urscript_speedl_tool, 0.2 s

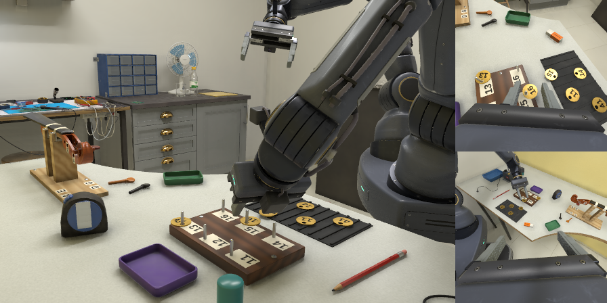R 101 18 1027, -21 63 -75, -98 -13 16, 110. L 46 255 604, -20 72 66, 96 0 29, 43. Camera 300, 1 25 97, 100 -2 0

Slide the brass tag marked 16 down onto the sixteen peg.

speedl(in_tool([0.000, 0.000, 0.000, 0.00, 0.00, 0.00]), a=5) # right
rq_move(0) # right
speedl(in_tool([-0.023, -0.001, 0.027, 0.00, 0.00, 0.00]), a=5) # left
rq_move(155) # left
